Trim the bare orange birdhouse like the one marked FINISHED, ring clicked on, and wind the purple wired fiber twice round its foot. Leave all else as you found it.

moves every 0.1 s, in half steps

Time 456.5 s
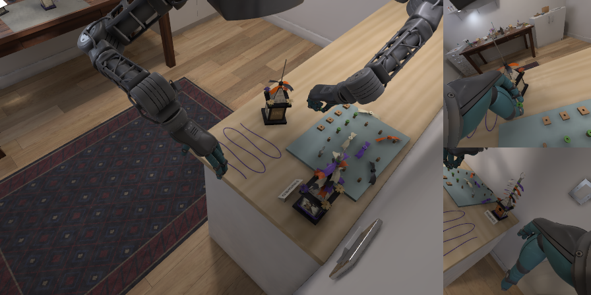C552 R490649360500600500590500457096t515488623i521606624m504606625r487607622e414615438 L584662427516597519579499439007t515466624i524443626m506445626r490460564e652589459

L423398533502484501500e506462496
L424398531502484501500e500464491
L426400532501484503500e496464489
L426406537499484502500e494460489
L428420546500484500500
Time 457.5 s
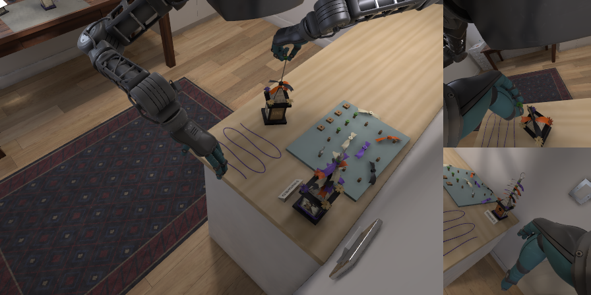C552 R490649360500600500590500457096t515488623i521606624m504606625r487607622e414615438 L553629448511597522591499458007t515466624i524443626m506445626r490460564e650574455

hold
L500500500499498502500
hold
L500500500500500500500
hold
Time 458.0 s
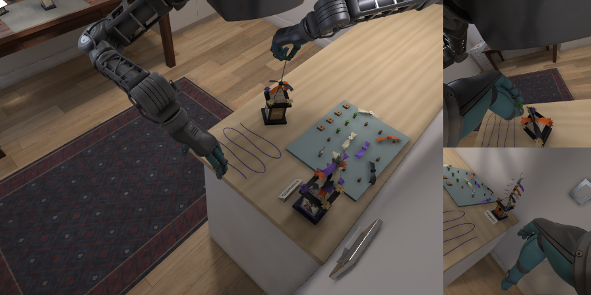C552 R490649360500600500590500457096t515488623i521606624m504606625r487607622e414615438 L553629449510597522591500459007t515466624i524443626m506445626r490460564e651574456

hold
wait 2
L505502504
L508506510497500501500
L513508515497500503500
L513508515498500504500
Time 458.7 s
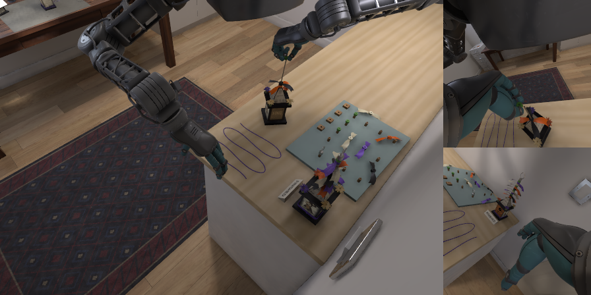C552 R490649360500600500590500457096t515488623i521606624m504606625r487607622e414615438 L554630450509597521591500459007t515466624i524443626m506445626r490460564e653575458

L507508510
L500510504499500502500
L497510501
L497508501
L500506500
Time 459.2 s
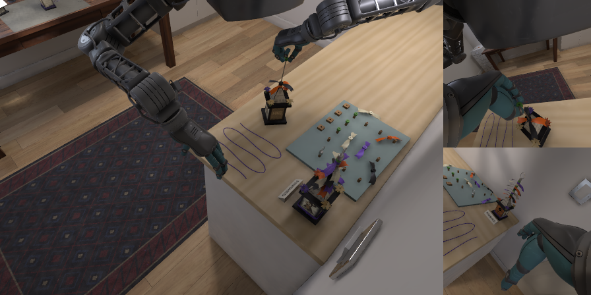C552 R490649360500600500590500457096t515488623i521606624m504606625r487607622e414615438 L555633452508598520591501459007t515466624i524443626m506445625r490460564e654577459

hold
hold
hold
L500506500
L500512500
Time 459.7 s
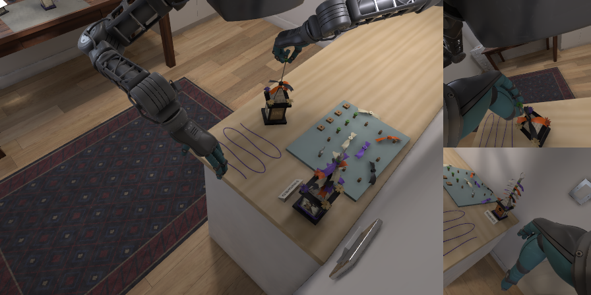C552 R490649360500600500590500457096t515488623i521606624m504606625r487607622e414615438 L555634452508598520591501459007t514466624i524443626m506445625r490460564e654577459

L500528500
L501542498
L500556500e495520498
L500562500498500499500
L500564500
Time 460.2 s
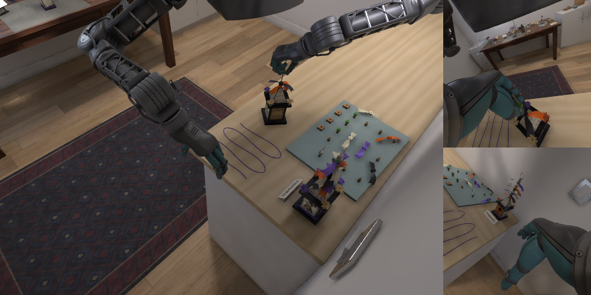C552 R490649360500600500590500457096t515488623i521606624m504606625r487607622e414615438 L555647452509598520591500459007t514466624i524443626m506445625r490460564e653582459

L500560500
L500544500
L500528500
L501514498
L500504500
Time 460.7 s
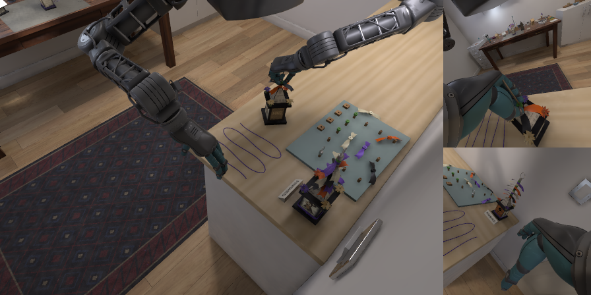C552 R490649360500600500590500457096t515488623i521606624m504606625r487607622e414615438 L555656452509598520591500459006t515466624i524443626m506445625r490460564e652588459

hold
hold
Lt501498500
Lt500499500i500501500m500501500
Lt500501500i500499500m500499500
Lt500503500i500496500m500496500
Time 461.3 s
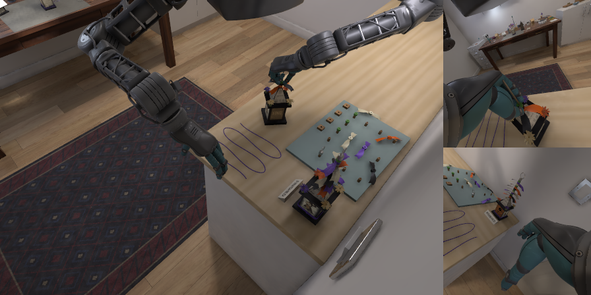C552 R490649360500600500590500457096t515488623i521606624m504606625r487607622e414615438 L555656452509598520591500459008t514467625i524442626m506445626r490460564e652588459

Lt500505500i500494500m500494500
Lt500510500i500489500m500487500r500500501
Lt500506500i500492500m500490500r500500502
hold
hold
hold
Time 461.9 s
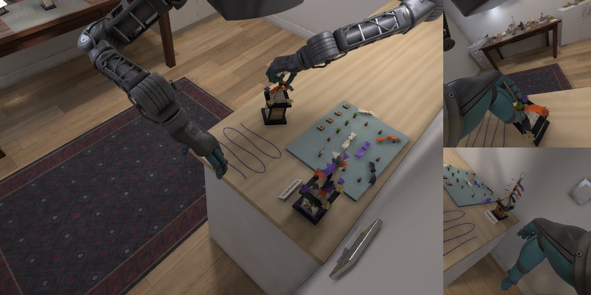C552 R490649360500600500590500457096t515488623i521606624m504606625r487607622e414615438 L555656452509598520591500459028t514475625i524432626m506432625r490460566e652588459

hold
L500496500
L500488500
L500472500e503484499
L500452500502500501500e503470497
L500430500
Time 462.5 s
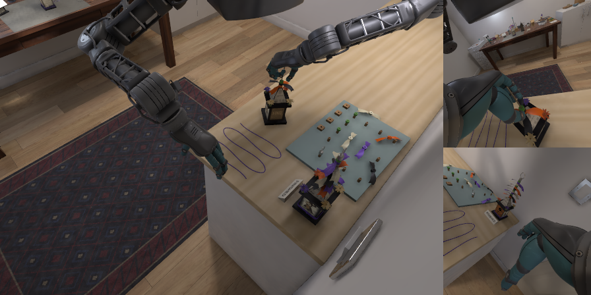C552 R490649360500600500590500457096t515488623i521606624m504606625r487607622e414615438 L555650452508598520591501459028t514475625i524432626m506432625r490460566e652584459

L501416498
L503412493500496500500
L506418481502490501500
L515442458504480500500e512472512
L524474432505468498500e513480515
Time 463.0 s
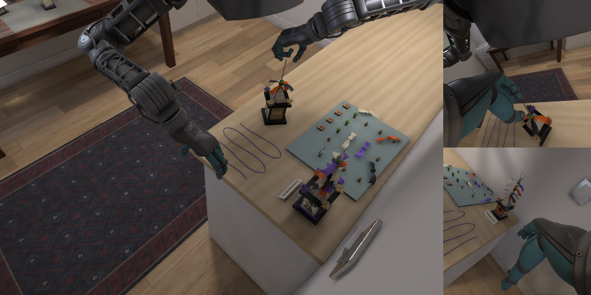C552 R490649360500600500590500457096t515488623i521606624m504606625r487607622e414615438 L556629447506597522594501466028t514475625i524432626m506432625r490460566e655575461

L537510409506456496500i499500500e517500521
L546542398508448497500e513516519
L553566399506448496500e510520516
L556576405504450495500e506526511
L557582407502452495500e503526508
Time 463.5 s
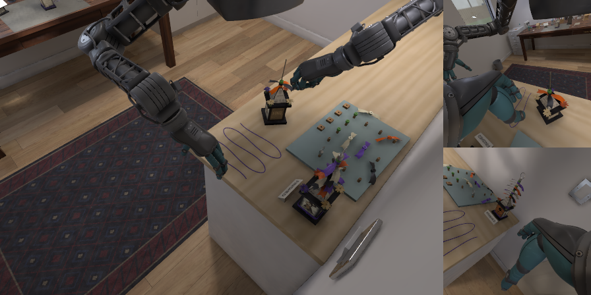C552 R490649360500600500590500457096t515488623i521606624m504606625r487607622e414615438 L568640422498596529600499509028t514475625i523432626m506432625r490460566e658578465

L558588410502452495500
L559588413501452494500
L559588413501452494500
L559588413501454494500e485530489
L559588415501454494500e480528482
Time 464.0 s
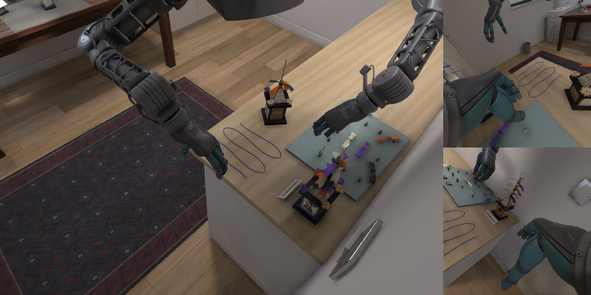C552 R490649360500600500590500457096t515488623i521606624m504606625r487607622e414615438 L585664398490595530586493551028t514475625i523432626m506432625r490460566e656587465

L558586416499452493500
L556584420499454493500
L546576433499462493500
L532560449498472495500
L519540469497482497500
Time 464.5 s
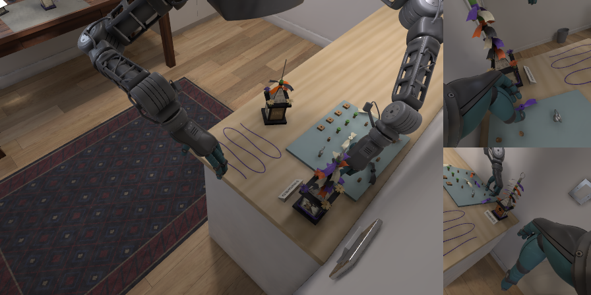C552 R490649360500600500590500457096t515488623i521606624m504606625r487607622e414615438 L598684380484595526561489578028t514475625i523432626m506432625r490460566e649597460

L509522484
L502510495498496499500
hold
L500500500500500500500
hold
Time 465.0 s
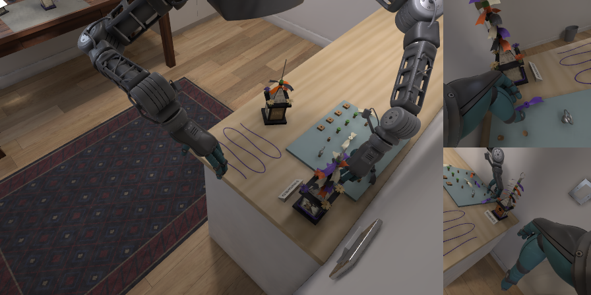C552 R490649360500600500590500457096t515488623i521606624m504606625r487607622e414615438 L600687377484596524557489581028t514475625i523432626m506432625r490460566e648598459

hold
hold
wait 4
L495508502e497494497
L489516506498500499500e497496497
L481526507496498498500e495508498
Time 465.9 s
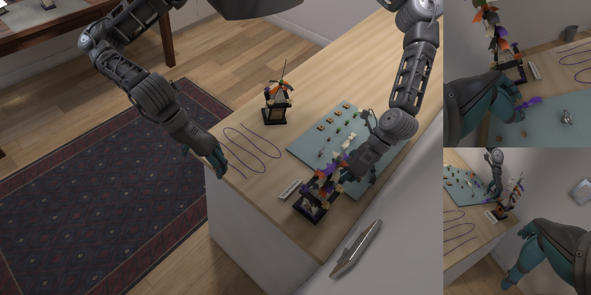C552 R490649360500600500590500457096t515488623i521606624m504606625r487607622e414615438 L598689378484596524557489581028t514475625i523432626m506432625r490460566e647598458

L479532508496498498500
L484528506
L493518501
L500508500
hold
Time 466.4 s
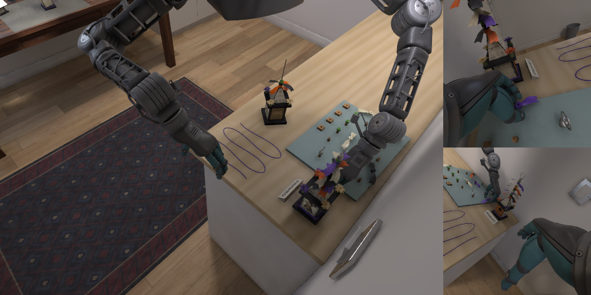C552 R490649360500600500590500457096t515488623i521606624m504606625r487607622e414615438 L595695379484596522557490582028t514475625i523432626m506432625r490460566e646601458

hold
L500500500t501494500i500506500m500505500
hold
Lt500494500i500506500m500505500
Lt500495500i500506500m500505500
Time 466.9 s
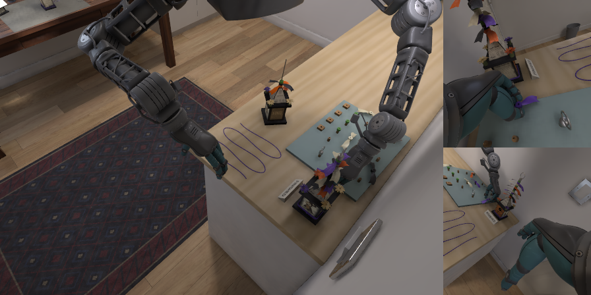C552 R490649360500600500590500457096t515488623i521606624m504606625r487607622e414615438 L595695379484596522557490582016t515469625i523438626m506437625r490460566e646601458

Lt500495500i500506500m500505500
Lt500495500i500506500m500505500
Lt500494500i500507500m500506500
Lt500498499i500503499m500501499
Lt500495498i500503498m500501498r500500499
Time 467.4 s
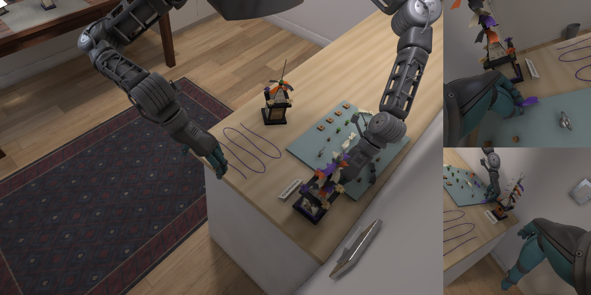C552 R490649360500600500590500457096t515488623i521606624m504606625r487607622e414615438 L595694379484596522557490582009t515467625i524443626m506442626r490460566e646601458

Lm500501499r500500498
Lr500500497
Lt501495499
hold
hold
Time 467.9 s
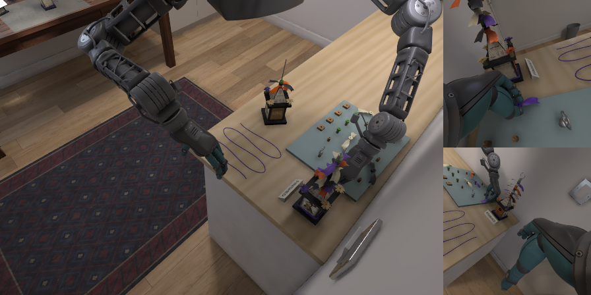C552 R490649360500600500590500457096t515488623i521606624m504606625r487607622e414615438 L595695379484596522557490582008t515465625i524443625m506441626r490460563e646601458

L500496500
L500490500
L498476504501502498500
L495462511500508500500
L485444524502522501500
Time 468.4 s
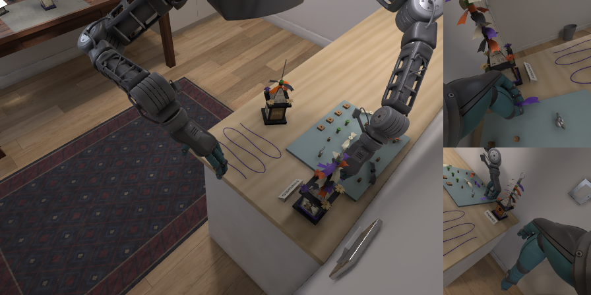C552 R490649360500600500590500457096t515488623i521606624m504606625r487607622e414615438 L594688381486596523560490579007t515465625i524443625m506441626r490460563e648598459

L476428542504536502500e523464508
L465416559505550504500e523458508
L456412572506560505500
L451408579507568503500
L452408581507570503500
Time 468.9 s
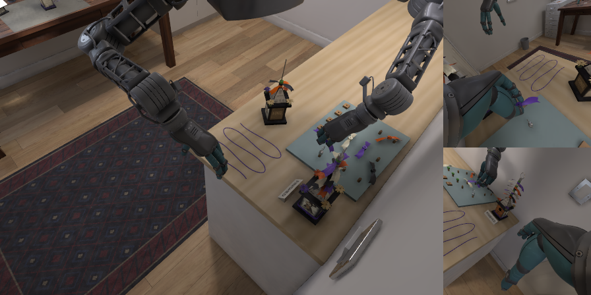C552 R490649360500600500590500457096t515488623i521606624m504606625r487607622e414615438 L584665398498595531591490539007t515465625i524443625m506441626r490460563e653589461

L453408584507570503500e500466491
L454408587506568505500e494462484
L454408587506568505500t502496499m500503499r500499499e492462483
L457410586506570505500e489466482
L456410588504570506500e480470476
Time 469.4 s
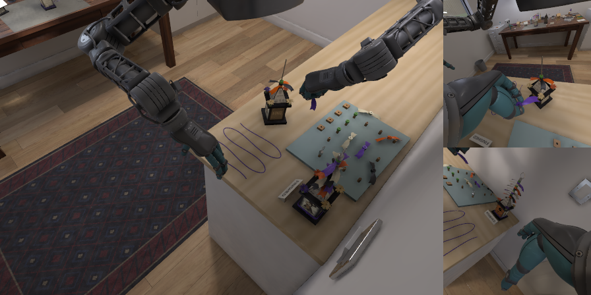C552 R490649360500600500590500457096t515488623i521606624m504606625r487607622e414615438 L573641421514594530597493477007t516465625i524443625m506442626r490459562e652579457

L452412586504570506500e474468471
L448426586503570508500e464478464
L441440585503570508500e454482457
L437466586502568510500e443492452
Re500498500 L434488582502564510500
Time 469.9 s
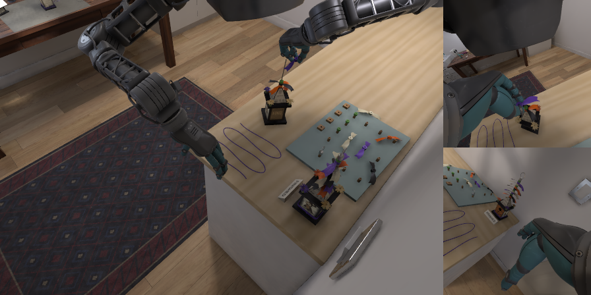C552 R490649360500600500590500457096t515488623i521606624m504606625r487607622e414615438 L558626443523596518564499423007t516465625i524443625m506442625r490459562e642573448

L443506567502552510500
L456516548501538507500
L476518529501522503500
L489510515501510503500
L498506504
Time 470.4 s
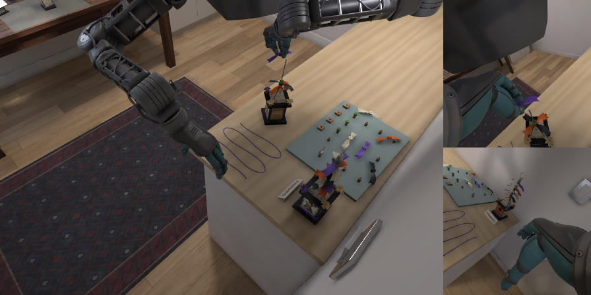C552 R490649360500600500590500457096t515488623i521606624m504606625r487607622e414614438 L550629453523597513543502410007t516465625i524443625m506443625r490459562e631576441

L500502500500500500500t499496499m500501499
hold
hold
hold
hold
hold
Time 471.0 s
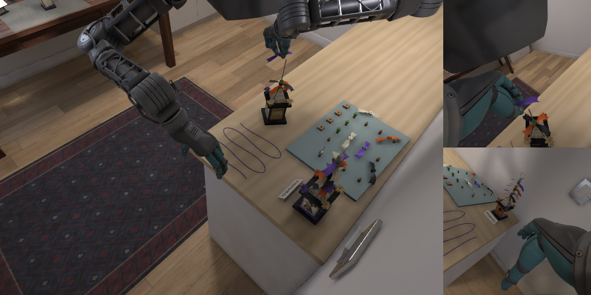C552 R490649360500600500590500457096t515488623i521606624m504606625r487607622e414615438 L550629453523597513543502410007t515465625i524443625m506442625r490459562e631576441

L507502499
L514506498
L523510497499500502500
L526510496
L519510498t501496499
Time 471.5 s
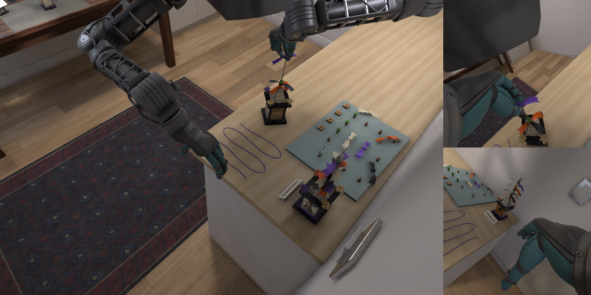C552 R491649360500600500590500457096t515488623i521606624m504606625r487607622e414615438 L554631452522597512543502410007t515465625i524443625m506442625r490459562e635577443

L508510501
L500510504
L498508504
L498506499
L501506498
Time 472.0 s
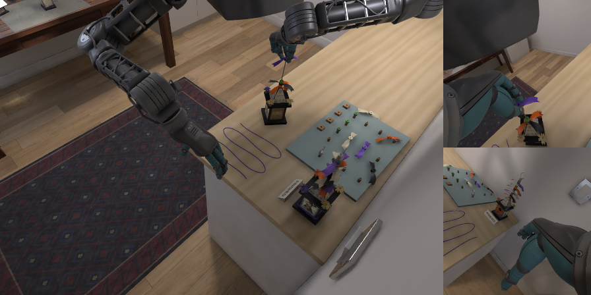C552 R490649360500600500590500457096t515488623i521606624m504606625r487607622e414615438 L555633452522597512543502410007t515465625i524443625m506442625r490459562e636578444

hold
hold
hold
L500504500
L500510500502500501500
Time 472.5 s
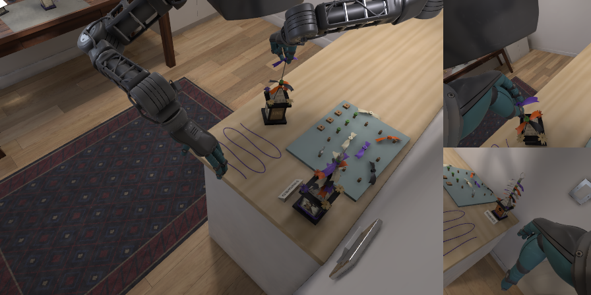C552 R490649360500600500590500457096t515488623i521606624m504606625r487607622e414614438 L555634452522597512543502410007t515465625i524443625m506442625r490459562e636578444

L500524500
L498538499
L498550499
L500556500
L499556502e494520499
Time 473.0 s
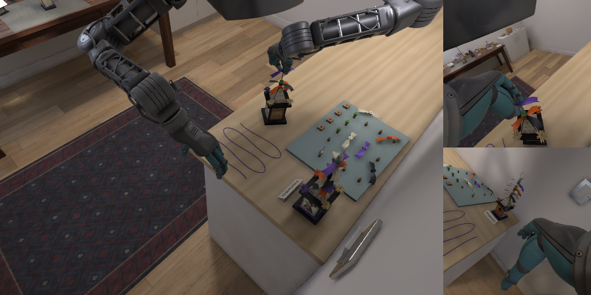C552 R490649360500600500590500457096t515488623i521606624m504606625r487607622e414614438 L555646452522597513543503410007t515465625i524443625m506442625r490459562e635585444

L500554500
L500540500
L500524500
L500512500
hold
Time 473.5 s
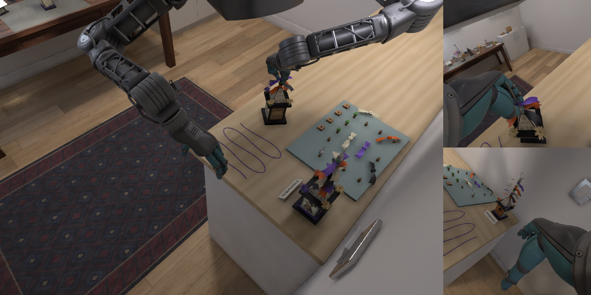C552 R490649360500600500590500457096t515488623i521606624m504606625r487607622e414615438 L555654452522597513543503410007t515465625i524443625m506442625r490459562e634588444

hold
hold
Lt501498500i499501500m500501500
Lt500499500i500501500m500501500
Lt500502500i500498500m500498500
Lt500504500i500496500m500495500
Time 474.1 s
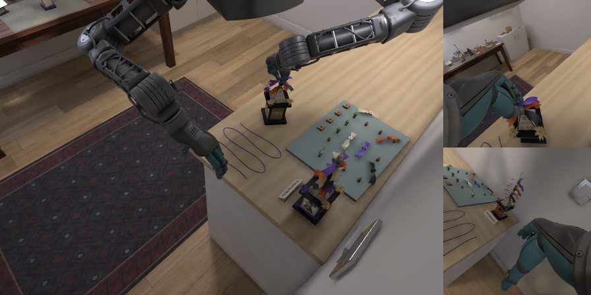C552 R490649360500600500590500457096t515488623i521606624m504606625r487607622e414615438 L555654452522597513543502410008t516466625i524443626m506442625r490459562e634588444

Lt500510500i501489500m500489500r500500501
Li500491500m500492500r500501503
Lt500505500
Li499498500r500501503
Lt500500499
hold
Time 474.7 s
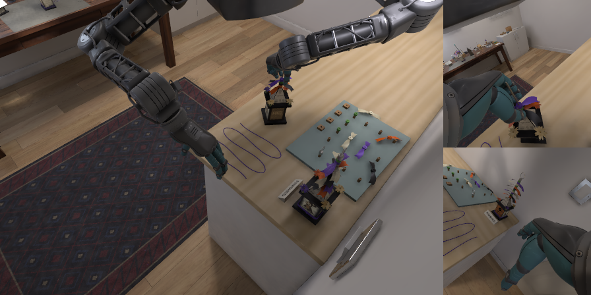C552 R490649360500600500590500457096t515488623i521606624m504606625r487607622e414615438 L555654452522597513543502410027t516474625i524432625m507432625r490460566e634588444

L500498500
L500492500
L500480500
L500462500
L500440500
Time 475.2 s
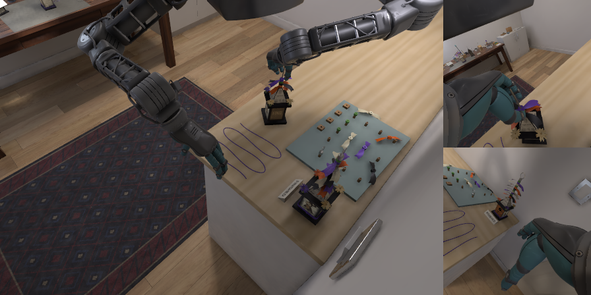C552 R490649360500600500590500457096t515488623i521606624m504606625r487607622e414615438 L555648452522597513543502410027t515475624i524432626m507432625r490460566e634586444

L500420500498500499500e506454496
L507414499501498498500
L521416497
L543440489505494498500
L566474480507492499500
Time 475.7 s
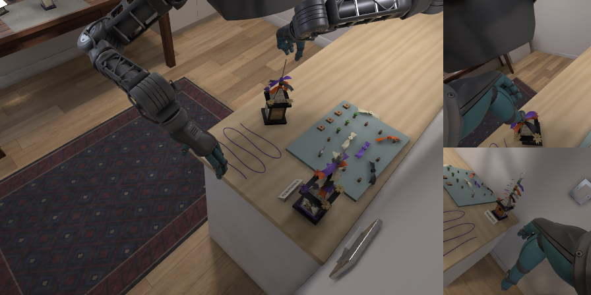C552 R490649360500600500590500457096t515488623i521606624m504606625r487607622e414615438 L561628451522596515546503411027t515475624i524432626m507432625r490460566e640576446

L583516467508488497500e556504545
L591550456506486496500e548514544
L589576448503486497500e537526539
L585588444502488496500e524530529
L583592443499488497500e516530523
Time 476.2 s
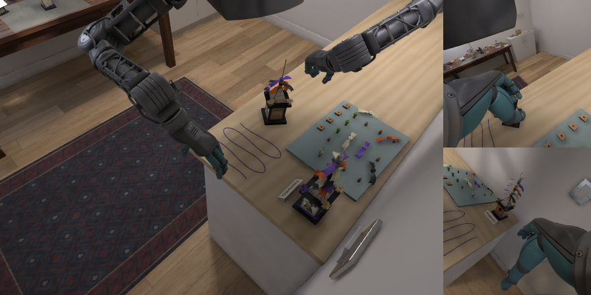C552 R490649360500600500590500457096t515488623i521606624m504606625r487607622e414615438 L584645438522595522556506418027t515475624i524432626m507432625r490460566e651581457

L582594441496488498500e511530518
L583594443496488500500e505534513
L582592445496488500500e500532509
L584590446494488499500e499528508
L583590448491488500500e494532504
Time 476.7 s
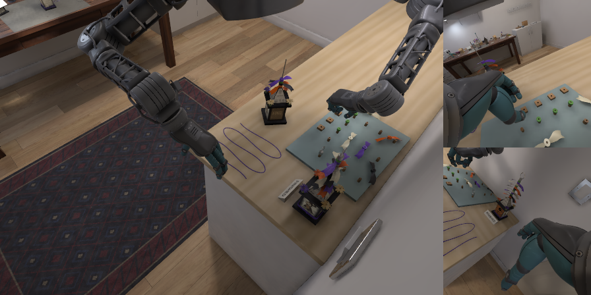C552 R490649360500600500590500457096t515488623i521606624m504606625r487607622e414615438 L607670423520596521566503425027t515475624i524432626m507432625r490460566e652590461

L574582454493490501500e487534499
L559570463494492499500e485530495
L538552475494496499500e485522493
L521532488496498500500
L510516493
